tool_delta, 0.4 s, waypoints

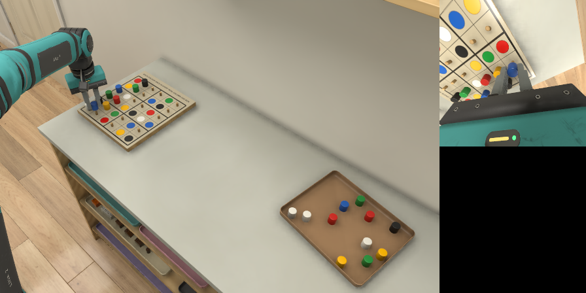R -411 818 961, 0 100 0, -88 0 -47, 21. Camera 886, 0 73 69, 100 0 0

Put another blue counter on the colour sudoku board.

R500500504500500500492
